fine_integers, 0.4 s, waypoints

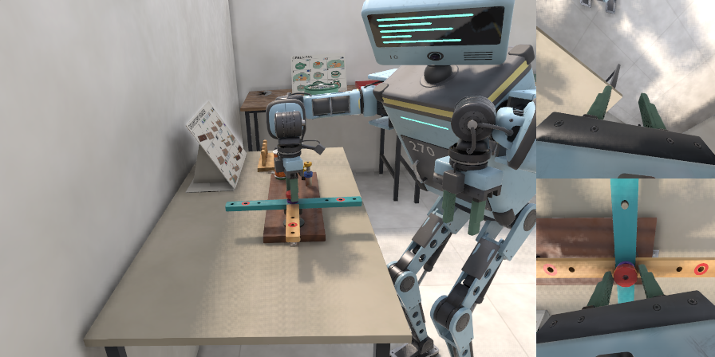R 526 -141 125, -1 0 -100, 30 95 0, 46. L 414 332 212, 0 1 -100, 0 100 1, 48. Base. Camera 1037 789 617, -39 -84 -38, -89 45 -7
52631,-14059,12454,-4703,-30957,2,4573,41400,33164,21153,50,31413,93,4832,0,0,0

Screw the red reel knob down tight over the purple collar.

52654,-14067,12454,9914,-29765,-15,4573,41407,33165,21145,-154,31393,-27,4832,-3,-9,4
